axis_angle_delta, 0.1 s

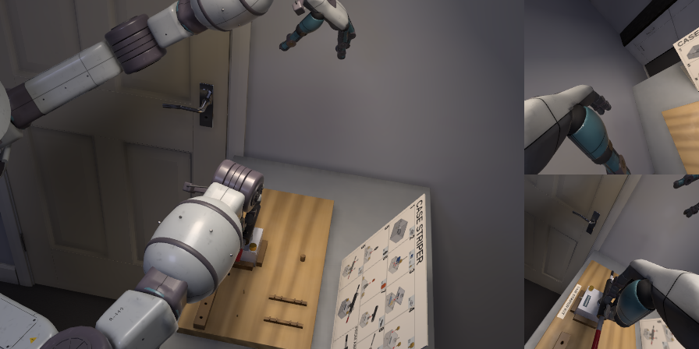R 740 -76 188, 3 6 -100, 44 89 7, 4, tips 22 45 153, 34 68 155, 9 71 155. L 940 195 477, -16 34 -93, -99 -4 16, 119, tips 21 14 152, 30 -130 154, 6 -130 154. Base. Camera 548 -1090 1157, 17 76 -63, 98 -17 6

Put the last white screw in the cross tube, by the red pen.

right position: 0.6 0.9 -0.2; rotation: 0.06 0.00 1.00 5.0; gripper: 0.0; thumb: 0.0 1.0 -0.3; index: -0.1 -0.4 -0.1; middle: 0.0 -0.4 -0.2
left position: -0.1 0.0 0.0; thumb: 0.0 0.0 0.0
